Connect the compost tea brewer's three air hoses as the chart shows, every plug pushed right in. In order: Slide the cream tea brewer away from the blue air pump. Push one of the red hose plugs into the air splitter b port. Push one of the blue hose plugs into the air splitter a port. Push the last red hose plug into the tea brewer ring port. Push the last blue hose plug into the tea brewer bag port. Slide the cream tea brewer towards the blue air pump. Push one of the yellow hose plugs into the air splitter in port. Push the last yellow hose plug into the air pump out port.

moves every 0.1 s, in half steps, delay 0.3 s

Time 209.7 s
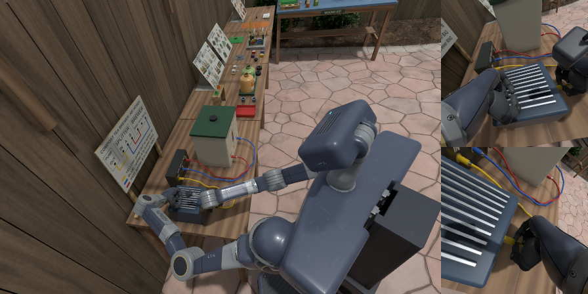C545 R453757397479597487527519595000t514538606i518556610m507545562r490544556l478542551e530711400 L418739398537593501497502400000t518463602i519442604m507456571r490460563l479461557e445698314

Li499496504
R490498501
R487496499 Lm500500501
R481496500 L500536496
R475494499 Lr500500501
R471492498 L503536495
R467492496 L505536496
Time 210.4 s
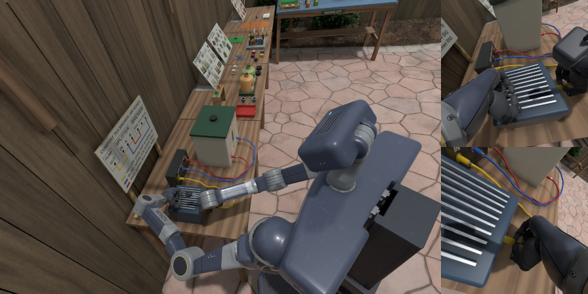C545 R453757397480597487527518595000t514538606i518557610m507545562r490544556l478542551e530711400 L418739398537593501497502400000t519463602i519442604m507456572r490460564l479461558e445698314

R472494497
R477496500
R476498502
R475496503
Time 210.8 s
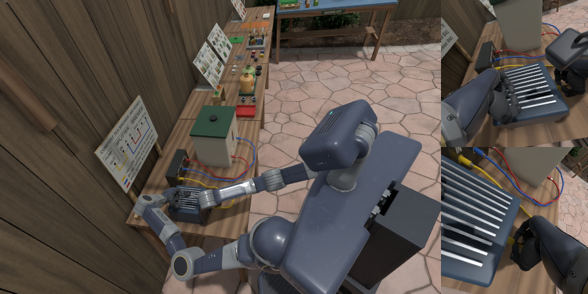C545 R452756397480597487528518594000t514538606i518557610m507545562r490544556l478542551e528709398 L418739398537593501498502400000t519463602i519442604m507456572r490460565l479461558e445698314

R475494503 L505536496
hold
R471492501
R471490498 L507536497
R466490498 L508536495
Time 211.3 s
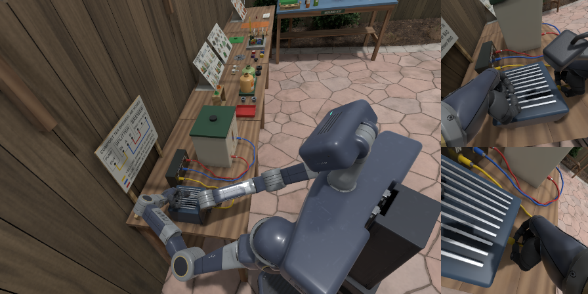C545 R452756397481597487528518594000t514538606i518557610m507545562r490544556l478542551e528709398 L418739398537593501498502400000t518463602i519442604m507456572r490460565l479461558e445698314

R463492499
hold
R467492501
R476496502 L502536497
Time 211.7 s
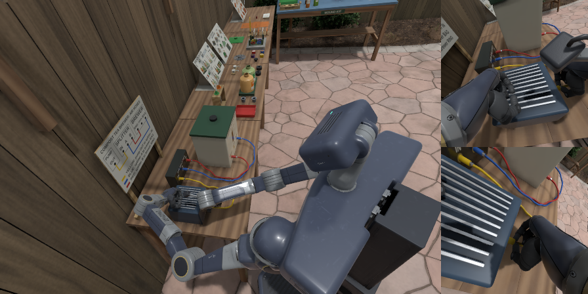C545 R451756397481597487529518594000t513539606i518557610m507545562r490544556l478542551e527708398 L418739398536593501498502400000t517462601i519441604m507456572r490460565l479461558e445699314

R486498503 L499536497
R493500503e505504515 L497536498
R495500504
hold
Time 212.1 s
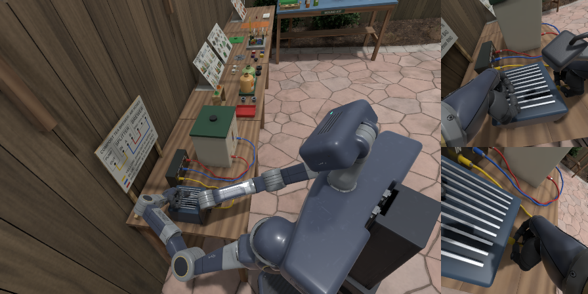C545 R451756397480597487528518594000t513539606i518557610m507545562r490544556l478542551e528709398 L418739398537593501498502400000t517462601i519441604m507456572r490460565l479461558e445699314

R493500503
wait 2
Rt506520486i505477482m500500501r500499500l500500501
Rt504508494i502490491m500499505r500498503
Rt502491500i499508497m500498508r500497507l501498505
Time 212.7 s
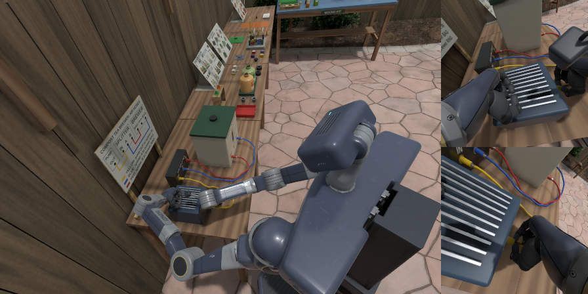C545 R452756397479597487527518595000t514538606i518557610m507545562r490544556l478542551e529710400 L418739398537593501497502400000t519463602i519442604m507456572r490460565l479461558e445698314

Rt502487500i498515498m500500506r500498508l501498507
Rt502483501i498516499m500500503l501498506
Rt502489501i499510500m499500505r500500504l501499504
R499504502t501496500i500502500l500500502
Rl500500501
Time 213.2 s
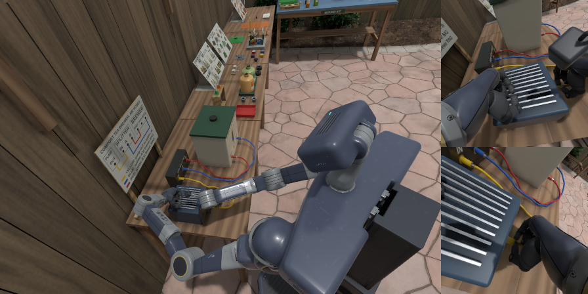C545 R451756397479597487526519595012t516529606i517567607m507544570r490540563l478540557e529709400 L418739398537593501497502400000t519463602i519442604m507456572r490460565l479461558e445698314

Rm500500501
hold
R499500502 L500532496
R500498500 L500526496
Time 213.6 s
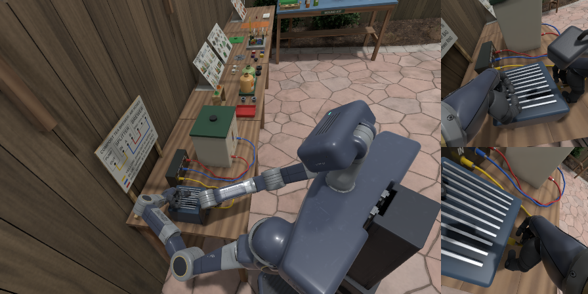C545 R451756397479597487526518595021t517522606i517572607m506544574r490540566l478539560e529710400 L418739398537593501497502400000t519463602i519442604m507456572r490460565l479461558e445698314

R503492502 L500516496
R508484502 L500502496
R511474502500498500500 L501484494e494488494
R516464500 L504464493e492482490
R525458506499496502500 L512448488t499503501m499500502r500500501l500500501e492482486
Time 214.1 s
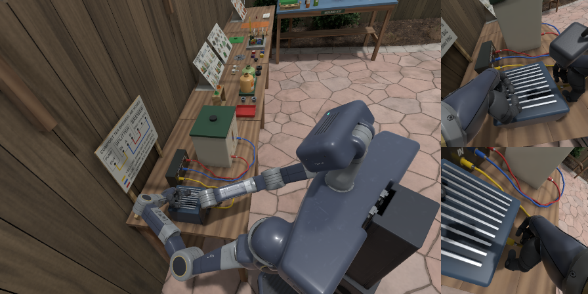C545 R452755397479597487526519595021t517522606i517572607m506544574r490540566l478539560e529710401 L418739398537593500497501400000t519463603i519441605m507456572r490460565l479461558e445698314

R529454513496490502500 L517444480
R531454521493484503500 L520446470
R534460532493480503500 L526450462
R534462540491474504500 L529452452
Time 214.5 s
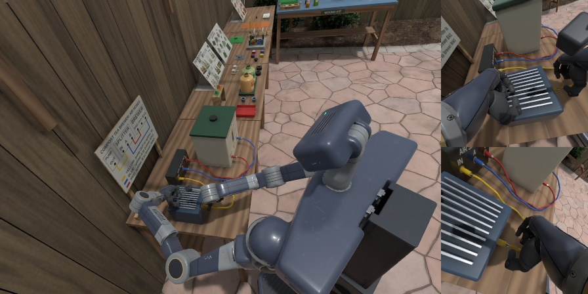C545 R455747398479597485523520595021t517522606i517572607m506544574r490540566l478539560e531711404 L418731396538593499498500400005t518468607i518438608m506456574r490460565l479461559e444696311

R537462543488470504500 L531454449
R539462547488468504500 L530460450e504494455
R539464547487466502500 L528466458
R537464546487468502500 L520474468
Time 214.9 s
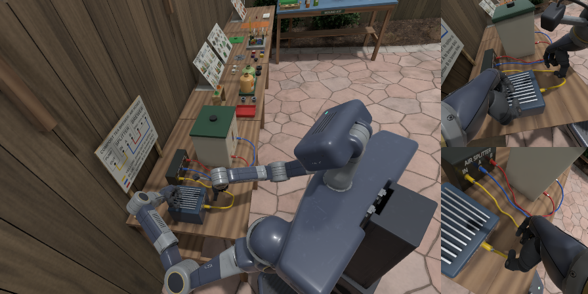C545 R462738406479595475505526596021t517522606i517572607m506544574r490540566l478539560e538714413 L423720387537593500498500400006t517468607i518438608m506456574r490460566l478461559e444695302

R536464545487470502500 L512482479
R532468540488472500500e525490536 L509490489
R526472534491476499500
R522480525493482500500
